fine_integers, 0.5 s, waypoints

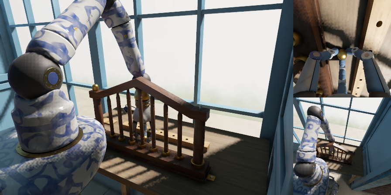R 431 -42 19, 0 0 -100, 87 -50 0, 23, tips 0 -20 146, 17 10 147, -17 10 146. Base. Camera -186 -463 473, 79 51 -34, 53 -85 -4
43146,-4169,1865,27159,15769,22,2324,0,-1960,14639,1715,1023,14656,-1660,980,14627,0,0,0

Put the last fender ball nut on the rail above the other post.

43142,-4167,1843,27160,15770,19,450,0,-727,13905,16,-33,13525,-18,43,13604,-16,-10,0
